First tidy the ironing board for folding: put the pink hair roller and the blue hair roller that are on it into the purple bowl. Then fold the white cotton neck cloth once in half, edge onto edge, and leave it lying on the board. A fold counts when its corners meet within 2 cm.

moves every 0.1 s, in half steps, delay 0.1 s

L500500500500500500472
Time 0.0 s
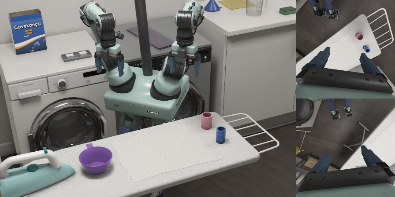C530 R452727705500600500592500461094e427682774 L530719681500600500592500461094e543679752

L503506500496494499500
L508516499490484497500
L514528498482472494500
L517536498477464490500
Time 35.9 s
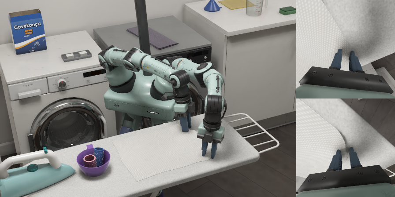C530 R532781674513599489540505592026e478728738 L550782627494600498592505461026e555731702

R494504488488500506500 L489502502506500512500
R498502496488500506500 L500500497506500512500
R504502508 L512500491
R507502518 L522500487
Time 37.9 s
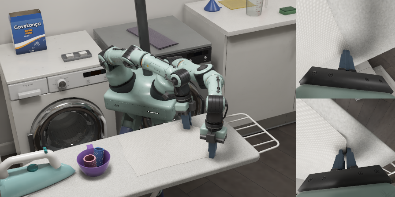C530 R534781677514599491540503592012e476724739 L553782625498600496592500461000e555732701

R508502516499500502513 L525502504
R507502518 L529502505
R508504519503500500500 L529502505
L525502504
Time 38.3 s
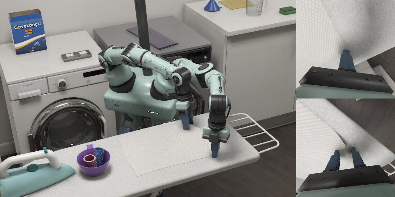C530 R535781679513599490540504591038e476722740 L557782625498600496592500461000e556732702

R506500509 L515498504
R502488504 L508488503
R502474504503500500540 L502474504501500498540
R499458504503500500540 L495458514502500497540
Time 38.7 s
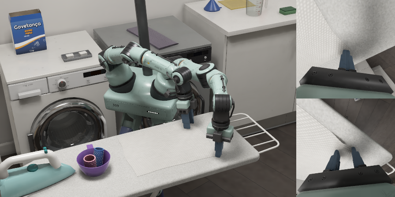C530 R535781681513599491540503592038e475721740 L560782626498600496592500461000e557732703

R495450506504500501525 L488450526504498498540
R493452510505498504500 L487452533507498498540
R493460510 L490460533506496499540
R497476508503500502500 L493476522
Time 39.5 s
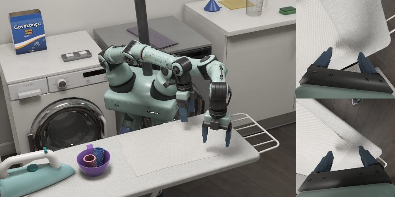C530 R534771683512599494540500592080e477720741 L558772632500600500593500463080e559725706

hold
R501516498500500503500 L496518499
R502534497499500504500 L493534500502502501500
R504552495500500507500 L490552500
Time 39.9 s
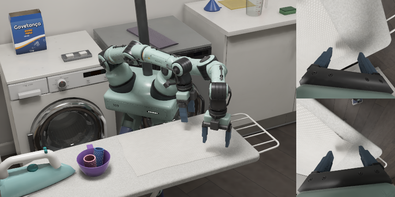C530 R534772683511599495540501592080e478720741 L557772632500600500593500463080e559725706

R505558494 L490556500502502504500
R504554495 L492552501
R501542498 L494542501
R500526500 L497526500
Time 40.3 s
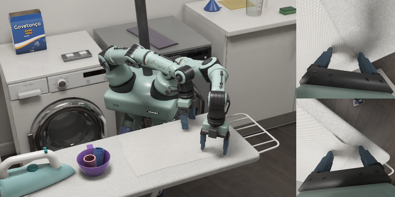C530 R535781682508599494540502592080e479724740 L556781632498600501592502462080e561727706

hold
hold
hold
R498508496499502502489 L494508501500500500489
R496508489499502502477 L490508503502500501477
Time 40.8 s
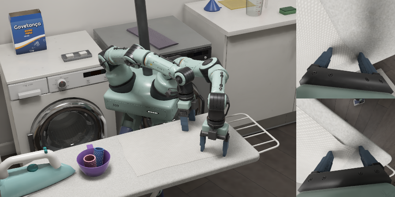C530 R535782682509599494540502592080e479724740 L556783632498600501592502461080e562728706

R494508485 L485508506
R493510482499500502490 L489508504502500501490
R491508478499500502490 L484508508502500501490e509502504
R492508481499500502490 L482508507500500503490
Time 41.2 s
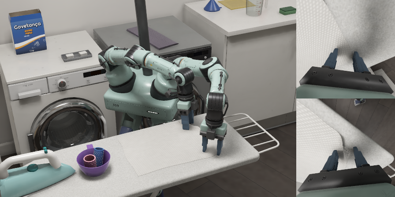C530 R534782680508599493541503591047e480725740 L554783633497600501592503461047e562727707

R490508477496500502490 L481508508502500504490
R491508478496500502490 L482508507502500504490
R490508477493500502490 L480508507504500505490
R490508477495500504494 L481508505504500505495
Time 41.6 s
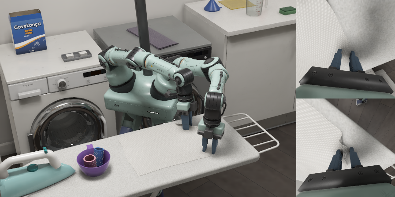C530 R533782678507599492540504591027e481728740 L551783634496600501592504462026e563727707

hold
hold
hold
hold
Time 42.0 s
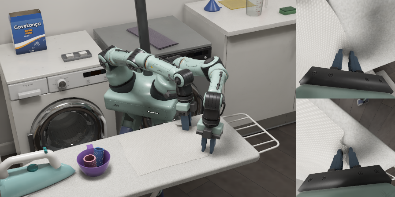C530 R533782677506599491540506591022e482729739 L550783635495600502592506462022e563727707

hold
hold
R495506486490500503500 L492506501504500508500
R496504489486500505500 L492504501506500512500
R500502497486500505500 L500502497505500514500
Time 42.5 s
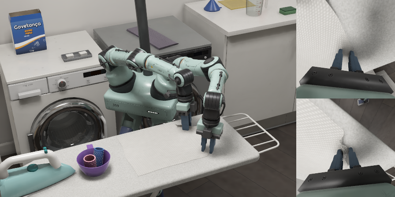C530 R533782676506599490540507591022e482729739 L550782635494600503592507462022e563727707

R504500508489500504500 L510500493504500511500
R508502516496500502500 L520500490
R510502523 L524502488502500501500
L518502493
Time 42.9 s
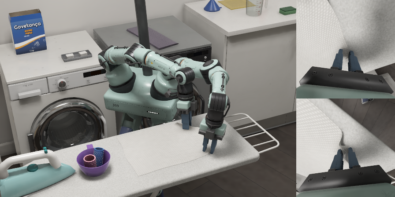C530 R533781677504599484540513591020e480723741 L551782634488599505592513462021e562730706

hold
hold
hold
R500500500 L500500500
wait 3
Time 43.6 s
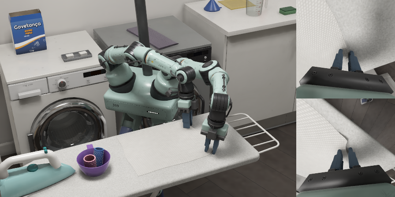C530 R534781679504599485540512591021e479721742 L553782633489599505592512462021e561730705

hold
R503500502505500496492 L505500496496500495492
R505500506512500494479 L512500494494502488490
R505500506516500492500 L512500494492502484493
R504504508515500494500 L511502496494500485494
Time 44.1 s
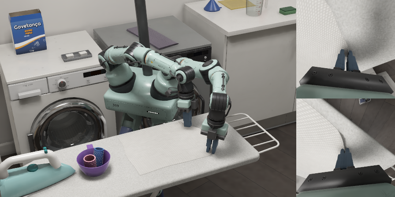C530 R534781679506599488540509591002e479722741 L553782633492600503592508461005e561730706

R504504508511500496500
hold
L506504495497500498500
hold
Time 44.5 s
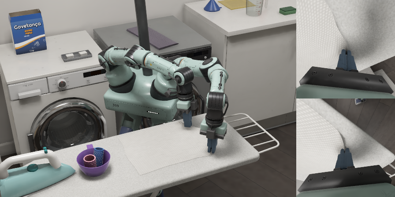C530 R534781680509599492541504591002e480725740 L554782633497600502592503461005e562728707

R502504507504498501500
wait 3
L504504495
hold
hold
R498488506503504500500 L495488494498494499500
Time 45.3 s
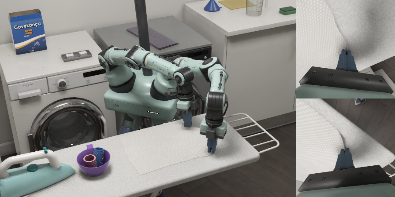C530 R534781679508599493541503591002e480726740 L554782633497600502592503461004e562728707

R494470505501508498500 L486472492497490498500
R483444502498516496500 L469446491498482496500
R473426502496522495500 L454426490496476495500
R464418495495530494500 L444420490495470496500
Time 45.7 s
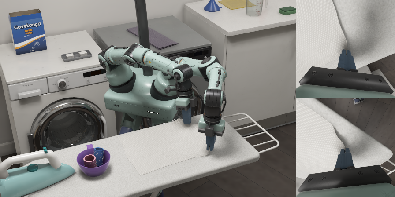C530 R533776680509599492546503589002e479723740 L551777632498600501594502467002e560726706

R457422487496536495500 L442424486493466500495
R451432482496540495500 L443432482490462500500
R446438479498544496500 L442438481489458502500
R440442477498546496500 L439442478486456502500
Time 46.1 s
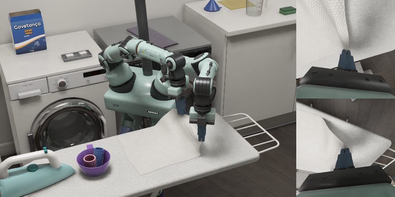C530 R526763678511599487563503578002e473715742 L542765630500600497599500486002e552721705

R435446476498546496500 L439446478486456502500
R437452474498546496500 L440452477486456505500
R435460476499546494500 L438460476486456505500
R435474476501546496500 L438470476487456508500
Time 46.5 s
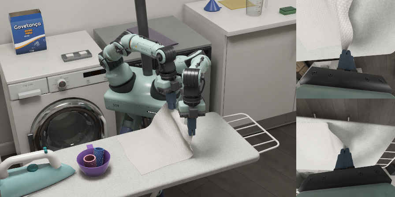C530 R516754674509598484581502558002e468710744 L532756627500599489599501511002e545717704

R434482475504546495500 L438480476487456508500
R434492475504546495500 L438490476487456510500e476504492
R434496475504546495500 L438496476487456510500
R434504475504546495500 L437502474488456513500
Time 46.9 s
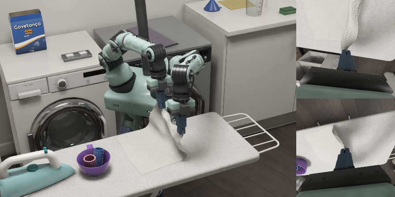C530 R505751670508598483594499535002e463708743 L521752623499598482593507535002e539716703

R434510475505546496500 L437506477488456513500
R434518475505546496500 L438516476490456513500
R434526475507546498500 L438524476492456514500
R434534475508546499500 L438532476495458514500
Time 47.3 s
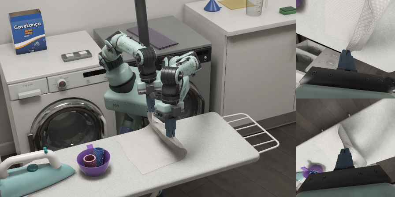C530 R494753666506598483599496509002e458708742 L511754619497597475581516557002e536717702

R435538476510544497500 L438536476496458515500
R445538480508540499500 L446534479498464513500
R454532485507532498500 L456528482496468512500
R472520491504520501500 L473518489497480508500
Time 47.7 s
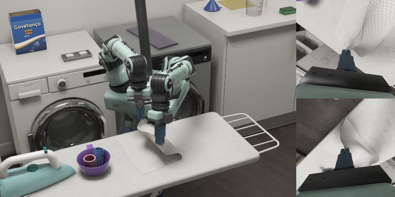C530 R483759662504599487599494484002e455712739 L501759615496596473564523573002e530721699

R485508496503510500500
hold
hold
hold
hold
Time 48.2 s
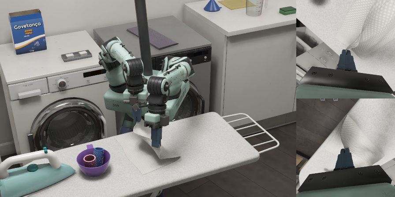C530 R481761661503599488597494478002e454713738 L499761614495596472559526577002e528722699

hold
R491510498502508501500 L494508495499488504500
R480520497503514500500 L486518489498476509500
R468532496506522499500 L479528484498464513500
R461536495507526500500 L475532481498458516500
R458538496507528500500 L476532479497454518500
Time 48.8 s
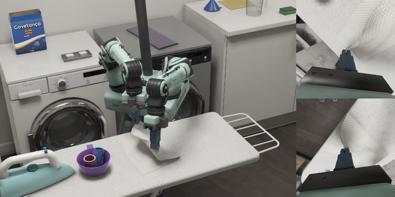C530 R478763660503599489596494472002e453714737 L497763613494596471550528582002e527723698

R458540496509528502500 L476534479497454518500
R460542497509526502500 L479534479495456516500
R462542497509524502500 L481536478495460514500
R467544497509516502500 L484540478494470508500
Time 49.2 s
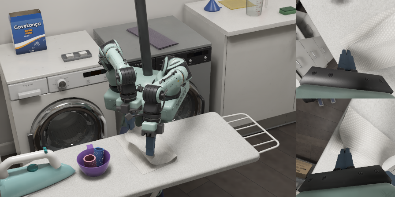C530 R472769659502600492591495458002e451716735 L492769611492595469525532592002e525726697

R471544498509510502500 L486544479
R476544499 L489542482
R477540500508502503500 L493538482494498498500e499524492
R483528502 L498526486
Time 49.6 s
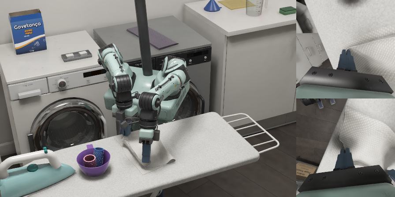C530 R468776657502600494588496452003e449720733 L488776609492594468512533594002e523729696

hold
L507504490496498499500
hold
hold
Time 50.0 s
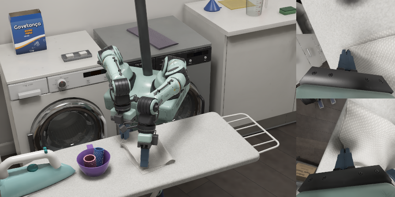C530 R467778657501600495588496452004e449721733 L487779608491594467512534593002e523731695

R498508503503502502500 L511500498500498497500
R502508501502502501500 L515500504502498497500
R503508500499502502500 L517500508504498495500
R503508500499502502537 L514500508504498495528
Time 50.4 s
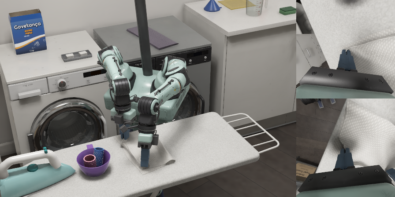C530 R467779656502600494588496452003e449721732 L487779609491594468512533594002e524731695

R499504502 L511496506504498495500
R500498500 L502492504
R501490498 L502490501
R502488501 L500488500500500500500
